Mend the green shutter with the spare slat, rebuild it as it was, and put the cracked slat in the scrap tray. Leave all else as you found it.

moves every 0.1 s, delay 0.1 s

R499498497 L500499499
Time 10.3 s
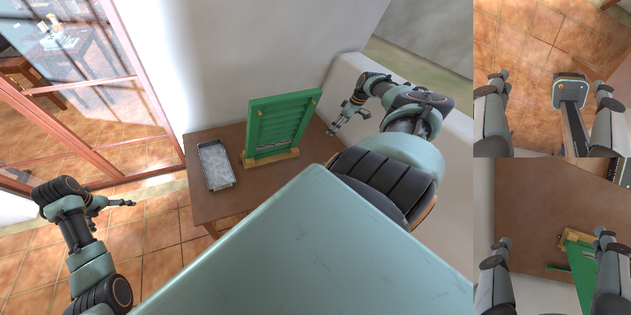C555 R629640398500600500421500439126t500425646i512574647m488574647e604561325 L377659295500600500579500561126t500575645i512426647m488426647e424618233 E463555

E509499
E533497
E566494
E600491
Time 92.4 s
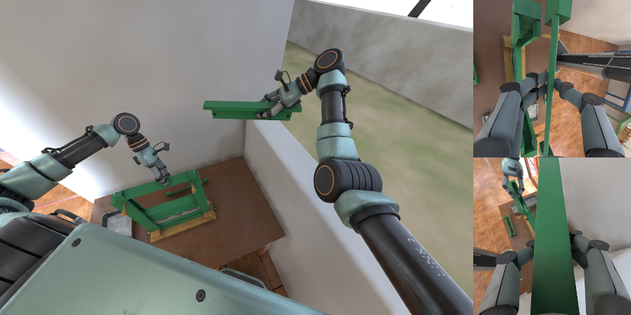C550 R521581373425566507508499600014t500485645i512516646m488516646e559573295 L434628329533588466534455417002t500509645i512490646m488489646e374576280 E517550

L536512458497500500500
L530525461
L525534464499499499500
L521541467500499498500
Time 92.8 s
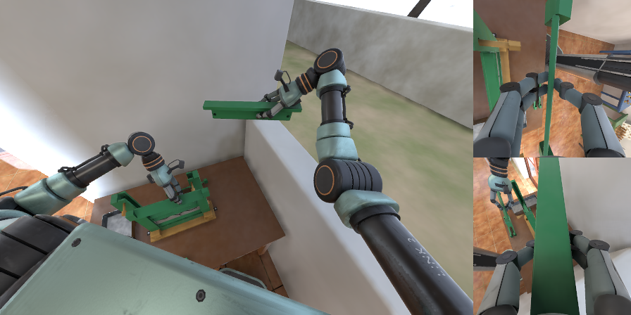C550 R521581373425566507508499600014t500485645i512516646m488516646e558573295 L448636313533587463534452419002t500509645i512490646m488489646e375585276 E517550

L518545470501499498500
L517547474502499498500
L517548477502499498500
L518550479502499499500
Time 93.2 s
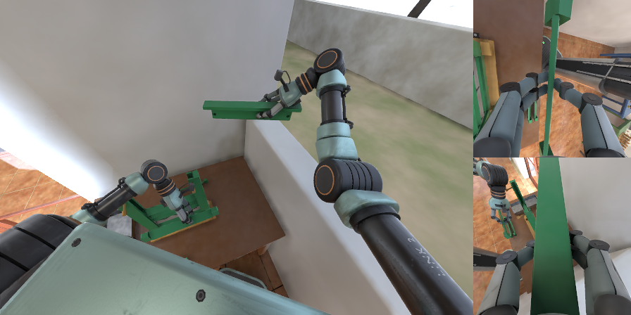C550 R521581373425566507508499600014t500485645i512516646m488516646e559573296 L456655302537586464533452419002t500509645i512490646m488489646e385604261 E517550

L518551481503499499500t500479489
L520550483503498499500
L521550485503498500500
L522549487
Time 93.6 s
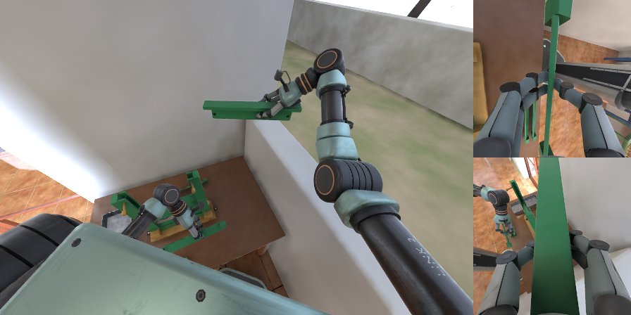C550 R521581374425566507508499600014t500485645i512516646m488516646e558573296 L463677295539586468534454418002t500509645i512490646m488489646e404619244 E517550

L524550489502500500500
L526548493502500501500
L528549495
L529548499501500502500
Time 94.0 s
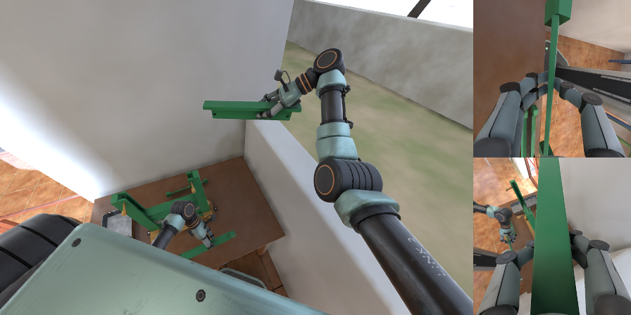C550 R521581374425566507508499600014t500485645i512516646m488516646e558572296 L473698291539587469535455418002t500509645i512490646m488489646e424626236 E517550

L530547502500501503500
L531546503500502503500
L532545504500502503500
L525544503
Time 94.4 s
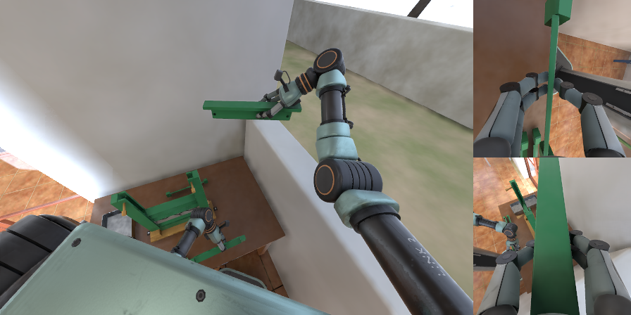C550 R521581374425566507508499600014t500485645i512516646m488516646e558573296 L486719292535588468534456417002t500509645i512490646m488489646e442630242 E517550

L517541502500501502500
L507535500
L502527499
L498518498
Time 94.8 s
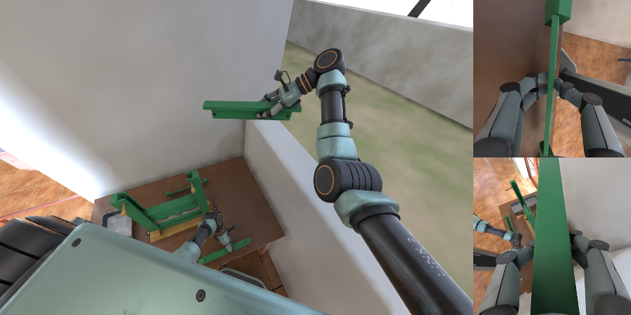C550 R521581373425566507508499600014t500485645i512516646m488516646e558573295 L492735293533588467534456417002t500509645i512490646m488489646e451630255 E517550

L499511498
L499505499
hold
hold
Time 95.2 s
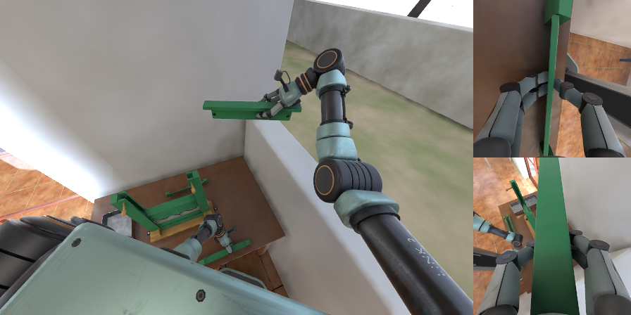C550 R521581373425566507508499600014t500485645i512516646m488516646e558573296 L492740293533589467534456417002t500509645i512490646m488489646e452630260 E517550

hold
L500499499t500489495i500508497m500510496
L500500499t500501500i500501500m500501500
Lt500501500i500499500m500499500
Lt500502500i500497500m500497500
Lt500503500i500496500m500496500
